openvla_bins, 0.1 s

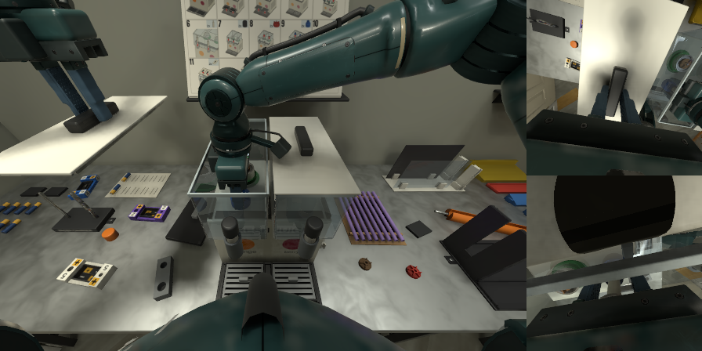R -51 42 387, 1 75 66, 0 66 -75, 44. L -277 -102 284, 1 75 66, 100 -1 0, 21. Base. Head 0 41. Camera 532, 0 -75 -66

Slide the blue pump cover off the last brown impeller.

128 128 128 128 128 128 139 128 128 128 128 128 128 0 128 128 128 128 128
